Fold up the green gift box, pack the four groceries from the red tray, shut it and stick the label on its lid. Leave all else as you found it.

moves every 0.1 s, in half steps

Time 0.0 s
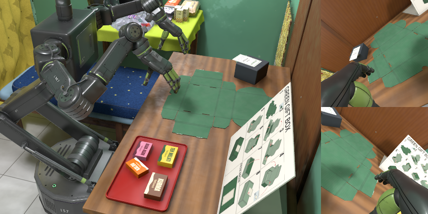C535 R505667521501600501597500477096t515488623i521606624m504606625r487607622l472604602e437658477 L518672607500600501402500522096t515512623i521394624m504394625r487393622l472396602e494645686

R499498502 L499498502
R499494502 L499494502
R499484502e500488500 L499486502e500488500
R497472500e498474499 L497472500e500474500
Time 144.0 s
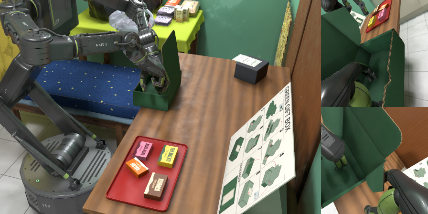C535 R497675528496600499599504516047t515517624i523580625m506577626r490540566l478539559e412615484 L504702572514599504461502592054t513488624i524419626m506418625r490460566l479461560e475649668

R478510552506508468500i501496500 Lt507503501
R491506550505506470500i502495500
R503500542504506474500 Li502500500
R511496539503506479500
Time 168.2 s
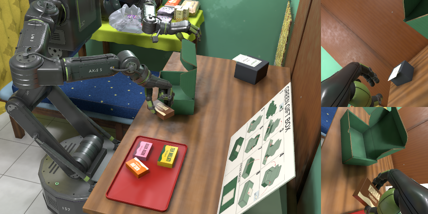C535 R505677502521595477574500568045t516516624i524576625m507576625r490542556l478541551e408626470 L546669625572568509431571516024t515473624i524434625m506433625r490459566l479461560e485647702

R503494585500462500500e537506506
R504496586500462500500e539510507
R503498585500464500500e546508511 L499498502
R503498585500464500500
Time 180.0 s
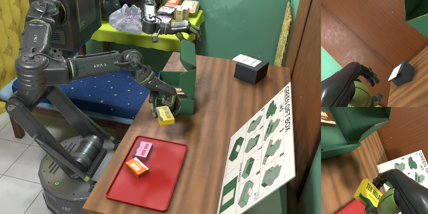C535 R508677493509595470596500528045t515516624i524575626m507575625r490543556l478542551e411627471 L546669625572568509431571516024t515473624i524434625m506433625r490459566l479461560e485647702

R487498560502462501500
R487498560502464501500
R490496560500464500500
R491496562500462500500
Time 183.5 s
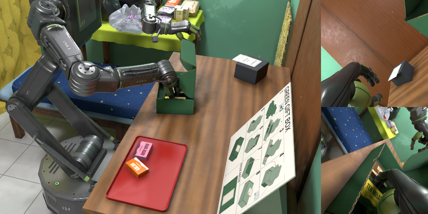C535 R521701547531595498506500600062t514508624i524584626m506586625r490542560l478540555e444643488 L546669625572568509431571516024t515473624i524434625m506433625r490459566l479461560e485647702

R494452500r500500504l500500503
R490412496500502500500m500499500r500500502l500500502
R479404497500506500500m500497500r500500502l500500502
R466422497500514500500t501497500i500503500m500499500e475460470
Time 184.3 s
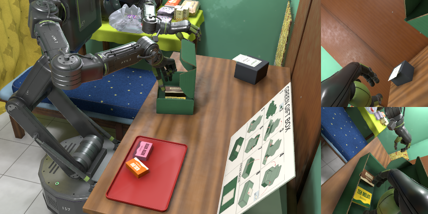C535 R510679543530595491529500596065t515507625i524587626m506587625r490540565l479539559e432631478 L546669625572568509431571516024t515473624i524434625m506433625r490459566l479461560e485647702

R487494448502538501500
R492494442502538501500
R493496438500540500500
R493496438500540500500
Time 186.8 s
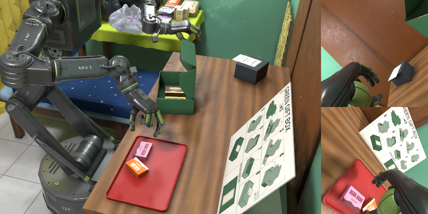C535 R492681472491595471595500470066t515506625i524587626m506587625r490541566l479540559e401624470 L546669625572568509431571516024t515473624i524434625m506433625r490459566l479461560e485647702

R497532500502502507500
R496566499504502517500
R494574498504502517500
R496564499504502511500
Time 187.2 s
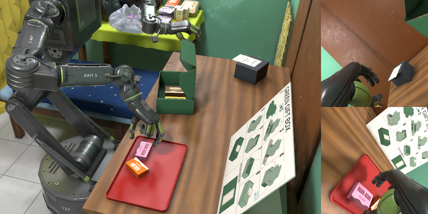C535 R491692472482595473595510469066t515506625i524587626m506587625r490541566l479540559e405628470 L546669625572569510431570516024t515473624i524434625m506433625r490459566l479461560e485647702

R496550502
R496536502
R497516503
hold
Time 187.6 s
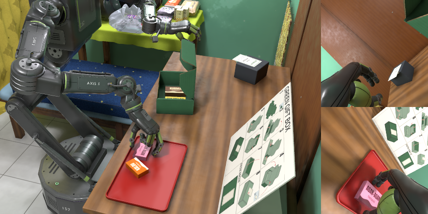C535 R491700472480595474594511469065t515506625i523587626m506587625r490541566l479540559e406631471 L546668625572568509431571516024t515473624i524434625m506433625r490459566l479461560e485647702

R497506500t500505500i501496500m500495500
R497506500i501496500
Ri501496500m500495500
Rt500504500i501495500m500495500
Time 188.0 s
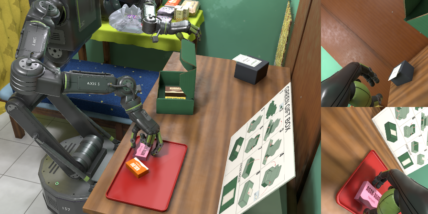C535 R491700472481595474594510469058t515511625i523585625m506582625r490541566l479540559e407631471 L546669625572569510431571516024t515473624i524434625m506433625r490459566l479461560e485647702

Rt500504500m500495500
Rt500504500i501495500m500495500
Rt500504500i501495500m500495500
Rt500504500m500495500
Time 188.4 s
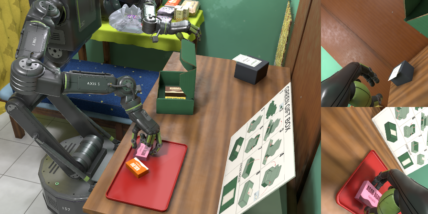C535 R491700472481595474594510469051t515514625i523584625m506577625r490541566l479540559e407631471 L546669625572568509431571516024t515473624i524434625m506433625r490459566l479461560e485647702

Rt500499500i500495500m500499500
Rt500503499i500498500m500498499
Rt500509499i500496500m500496499r500500497l500500498
Rt500514498i500495500m500494498
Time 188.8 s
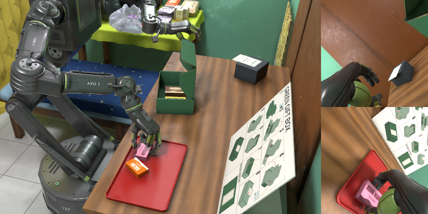C535 R491700472481595474594510469048t516516624i523582625m506576625r490541565l479540559e407631471 L546669625572568509431571516024t515473624i524434625m506433625r490459566l479461560e485647702

Rr500500497l501500497
Rt500512498i500494500m500491498r500500497
Rm500489498r500500497l501501498
Rr500500497l501500498
Rr500500497l500500498
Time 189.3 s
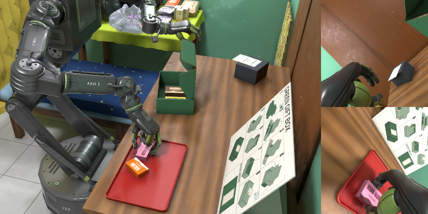C535 R491700472481595474594511469044t516518624i523578625m507576625r490540561l479540555e407631471 L546669625572568509431571516024t515473624i524433625m506433625r490459566l479461560e485647702

R495480506500498503500
R494438516i501497500r500501497l500500498
R499412526500494500500
R504420535500484500500
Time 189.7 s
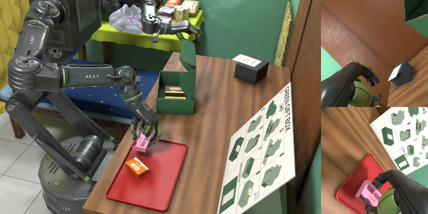C535 R490690475481594474595511471043t516518624i524577625m507575626r490541558l479540553e405628470 L546669625572568510431571516024t515473624i524434625m506433625r490459566l479461560e485647702

R511442542502474501500t499513498r499501499l500501499
R520462547502466501500
R523472550500462500500e516492500
R522474551500462500500r500501499l500501499e520490502
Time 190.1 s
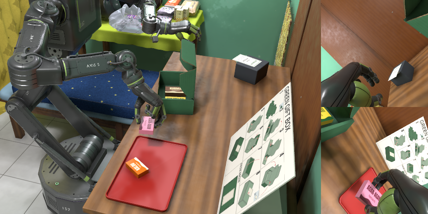C535 R495680485487594470599512495043t515518624i524577625m507576626r490542557l478541552e407626470 L546669625572568510431571516024t515473624i524434625m506433625r490459566l479461560e485647702

R520480553500462500500
R518488556500460500500
R518492556500462500500
R518494556500462500500
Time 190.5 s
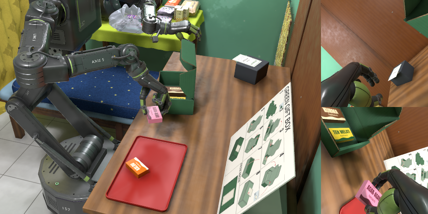C535 R499678495495594467597512520043t515518624i524577625m507576626r490542556l478542551e411626471 L546669625572568510431571516024t515473624i524434625m506433625r490459566l479461560e485647702

R518496556501462498500
R517496557501460498500
R515496559502460501500
R512498556502462501500
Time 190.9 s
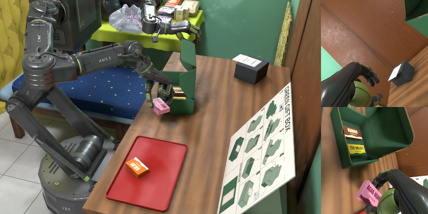C535 R503677507505594467587512548043t515518624i524577625m507576626r490542556l478542551e417627472 L546669625572568510431571516024t515473624i524434625m506433625r490459566l479461560e485647702

R509498556501462498500
R504498559501462498500
R501498559500462500500
R501498559500462500500
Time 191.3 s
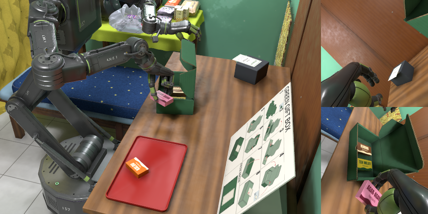C535 R506677520514594470569512571043t515518624i524577625m507576626r490542556l478542551e423628474 L546669625572568509431571516024t515473624i524434625m506433625r490459566l479461560e485647702

R501498559500462500500t501512498m499490497r500501500e530500511
R500498558500462500500e532500512
R502498558500462500500e533504513
R501498559502460501500e538506517
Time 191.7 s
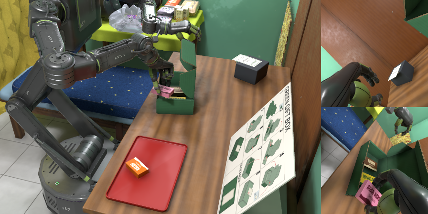C535 R507677534523594476542512590043t516518624i524577625m506575625r490543556l478542551e430629476 L546669625572569510431570516024t515473624i524434625m506433625r490459566l479461560e485647702

R504498559502462501500e541506520
R508500563500466500500e547508525
R519504572500470500500e559510536
R534506583500476500500e571510549
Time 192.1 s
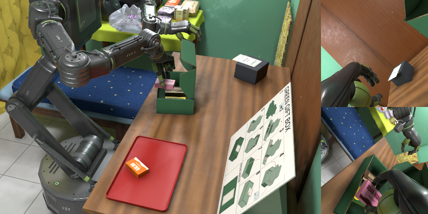C535 R510678549528594483517512598043t516518624i524577625m506575625r490543556l478542551e441630482 L546669625572568509431571516024t515473624i524434625m506433625r490459566l479461560e485647702

R542514582501484498500
R542524574501488498500
R533542550500492500500t499513498
R523558525
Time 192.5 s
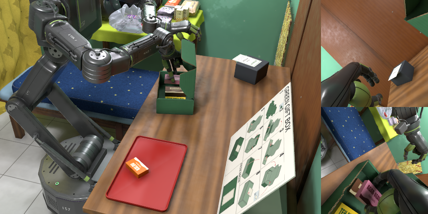C535 R520684564529595486507512599043t516518624i524577625m506575625r490543556l478542551e454635494 L546669625572569509431570516024t515473624i524434625m506433625r490459566l479461560e485647702

R513562506500498497500
R506552500
R501534498
R498514499
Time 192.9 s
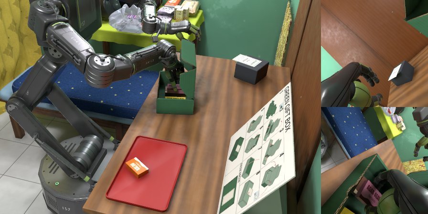C535 R522695566530594487506512599043t516518624i524577625m506575625r490543556l478542551e455641497 L546669625572569509431571516024t515473624i524434625m506433625r490459566l479461560e485647702

hold
hold
hold
R498498499500500500500
hold
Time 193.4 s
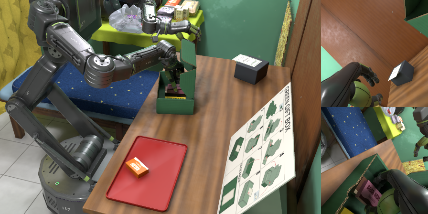C535 R522695566531594487506511599043t516518624i523576625m506575625r490543556l478542551e455641497 L546669625572569509431571516024t515473624i524434625m506433625r490459566l479461560e485647702

hold
hold
R497498500500500500500
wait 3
Rt499509499i500499500m500493499
R498498499t500503500m500498500
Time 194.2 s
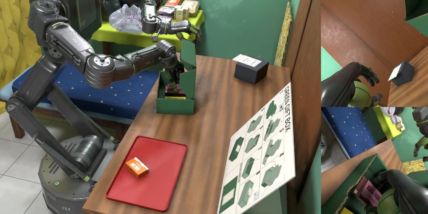C535 R522695566530594487506511599044t516517624i524577625m506575626r490543556l478542551e455641497 L546669625572569509431571516024t515473624i524434625m506433625r490459566l479461560e485647702

Rt500499500i500501500m500501500
Rt500497500i500504500m500503500
Rt500495500i500506500m500506500
Rt500494500i500508500m500508500r500500503l500500503
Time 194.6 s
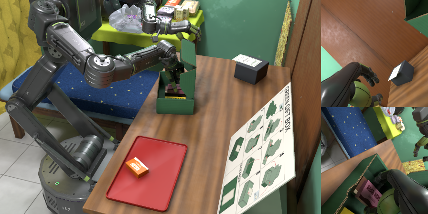C535 R522695566530594487506511599052t516513624i523580625m506580626r490543556l478542551e455641497 L546669625572569509431571516024t515473624i524434625m506433625r490459566l479461560e485647702

Ri500508500m500505500r500498506l500499503
Rt499498500i500503500r500496505l501498506
R497490500i500499500r500498505l500499503
R492456501i500497500r500501503l500500503
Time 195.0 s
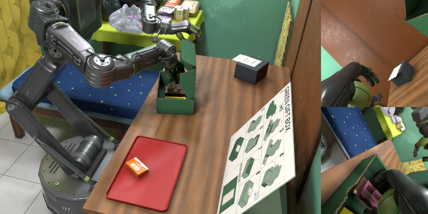C535 R522694566530594487506511599059t515510624i523585625m506583626r490540563l478540556e455641497 L546669625572569509431571516024t515473624i524434625m506433625r490459566l479461560e485647702

R484424494499502502500t500499500i500499500m500501500r500501503l500500502
R473426473500508500500r500500502
R463448451501512498500
R456468429501516498500r500499501l501500501
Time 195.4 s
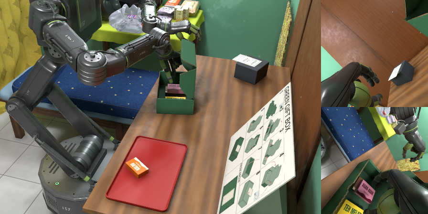C535 R516680558530594485513511599060t515509624i523584625m506584626r490541565l478540558e450634490 L546669625572569509431571516024t515473624i524434625m506433625r490459566l479461560e485647702

R455482415503518500500
R461492408503520500500l500499501e423486446
R471494403503522500500l500499501e420484451
R479494402503520500500e427488462
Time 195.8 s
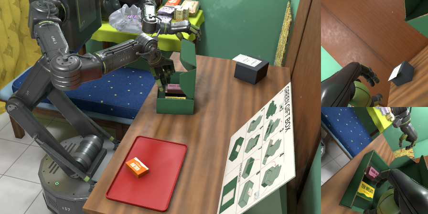C535 R508678538528594483528509596060t515509624i523584625m506584626r490540566l479539560e433631478 L546668625572568509431571516024t515473624i524434625m506433625r490459566l479461560e485647702

R486494400503520500500e431488469
R490494399503522500500e437486474
R489494400501522498500
R484496400501520498500
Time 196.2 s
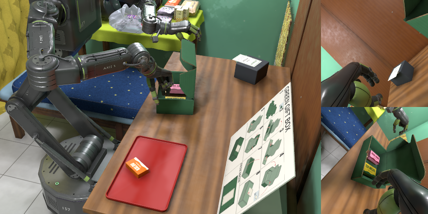C535 R505677515526595480543507590060t515509624i523584625m506584626r490540566l479539560e418628472 L546669625572569509431571516024t515473624i524434625m506433625r490459566l479461560e485647702

R479496402503520497500
R475498404503520497500
R470500404503520500500
R467502404503522500500
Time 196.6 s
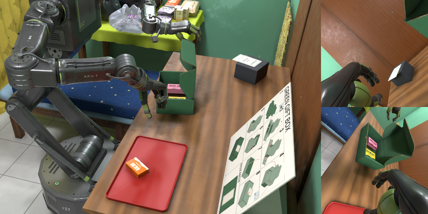C535 R499677493524595479556504582060t515509624i523584625m506584626r490540566l479539560e405626470 L546669625572568509431571516024t515473624i524434625m506433625r490459566l479461560e485647702

R467502404501522498500
R468502406501520498500
R468504406503520500500
R468508406503520500500
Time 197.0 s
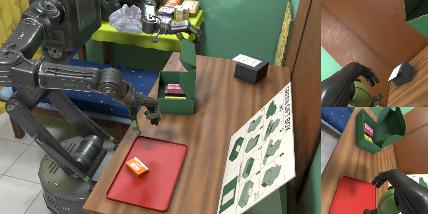C535 R493678475522595478567502574060t515509624i523584625m506584626r490540566l479539560e395623469 L546669625572568509431571516024t515473624i524434625m506433625r490459566l479461560e485647702

R468508406501520498500
R468506406501522498500
R470506415501520498500
R483502453
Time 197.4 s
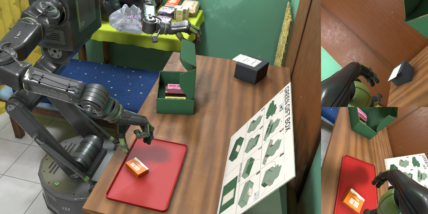C535 R486681453519595476579500562060t515509624i523584625m506584626r490540566l479539560e390622470 L546669625572568510431571516024t515473624i524434625m506433625r490459566l479461560e485647702

R493498486
hold
hold
hold
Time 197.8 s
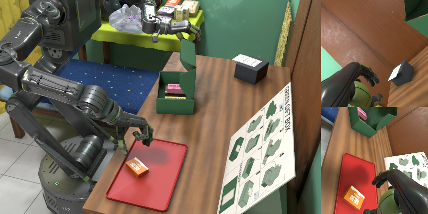C535 R486681452519595476578500562060t515509624i523584625m506584626r490540566l479539560e390622470 L546669625572568510431571516024t515473624i524434625m506433625r490459566l479461560e485647702

R499502502
R497532500
R494562498e511508499
R494570498
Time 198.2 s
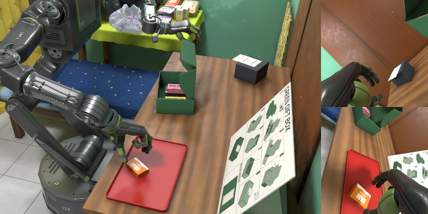C535 R485688452519595476578500562060t515509624i523584625m506584626r490540566l479539560e391623470 L546669625572568510431571516024t515473624i524434625m506433625r490459566l479461560e485647702

R496562499
R496552502500498500500
R497536503
R497516503
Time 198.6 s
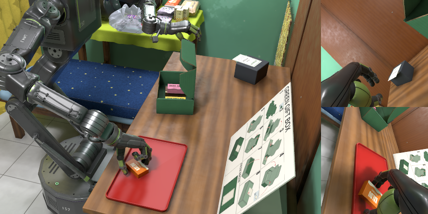C535 R485701451519595476578500563060t515509624i523584625m506584626r490540566l479539560e394626470 L546669625572568510431571516024t515473624i524434625m506433625r490459566l479461560e485647702

hold
hold
Rt500505500i500495500m500495500
hold
Rt500505500i500495500m500495500
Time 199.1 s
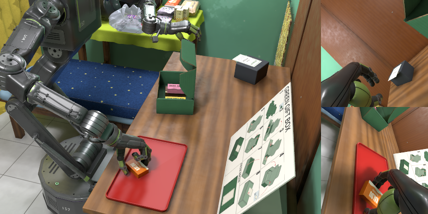C535 R485701451520595476578500563054t515512624i523581625m506581626r490540566l479539560e394627470 L546669625572568510431571516024t515473624i524434625m506433625r490459566l479461560e485647702

Rt500504500i500495500m500494500
Rt500504500i500495500m500494500
Rt500504500i500495500m500494500
Rt500504500i500495500m500494500
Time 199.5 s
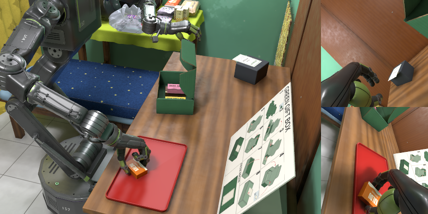C535 R485701451520595476578500563043t515517624i523575625m506574626r490540566l479539560e394627470 L546669625572568510431571516024t515473624i524434625m506433625r490459566l479461560e485647702

Rt500504500i500495500m500494500
Rt500499500i500495500m500499500
Ri500498500m500500499
Rt500506499m500496498l500500499
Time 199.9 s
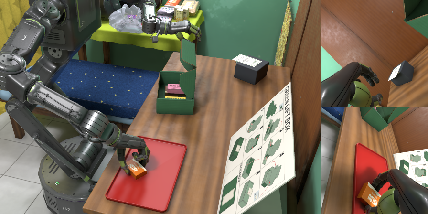C535 R485701451520595476578500563040t515516625i523571626m506572626r490540566l479539560e394626470 L546669625572568510431571516024t515473624i524434625m506433625r490459566l479461560e485647702

Rt501513498i500498499m500494498r500500498l500500498
Rt501516497i500496499m500493498r500500497l501500497
Ri500495499m500493498r500500497
R500498503t500513498i499494499m500492498r500500497l501501497
